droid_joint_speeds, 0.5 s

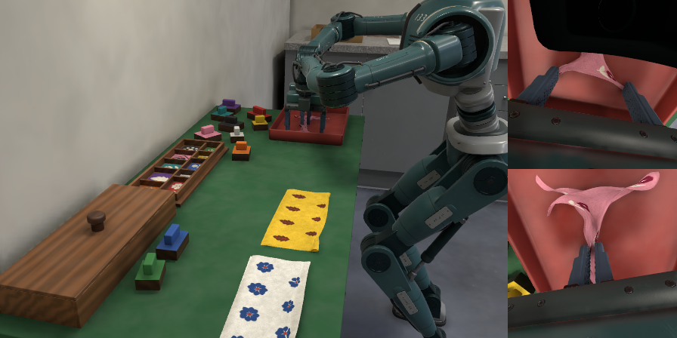R joints 86 15 -100 93 -94 79 160, 429 -7 19, 0 1 -100, -99 -14 0, 8. L joints 73 34 -84 107 75 -90 -18, 414 105 19, 0 0 -100, -100 0 0, 93. Torso joints 313. Base. Camera 218 1477 490, 23 -89 -40, -97 -25 0

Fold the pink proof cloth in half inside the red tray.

[0.07, 0.04, 0.03, 0.07, 0.05, 0.04, 0.04, 0.95, 0.00, 0.00, 0.00, 0.01, 0.00, 0.00, 0.00, 0.15, -0.002, 0.000, 0.000, 0.000]
